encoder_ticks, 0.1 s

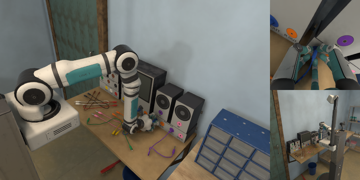R joints 24 71 107 -24 -64 108, 651 -159 47, 91 0 -43, -13 -95 -28, 29, tips 0 -23 146, 21 -7 146, 13 18 146, -13 19 146, -22 -7 146. Torso joints 894. Base. Camera -96 -623 853, 63 55 -55, 69 -72 7
2318,2858,3271,1774,1323,3282,29,0,-23,146,21,-7,146,13,18,146,-13,19,146,-22,-7,146,894,0,0,2048

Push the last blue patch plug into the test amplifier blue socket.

2318,2858,3271,1774,1323,3281,19,0,-22,147,20,-7,147,12,18,147,-13,18,147,-22,-7,147,894,0,0,2048
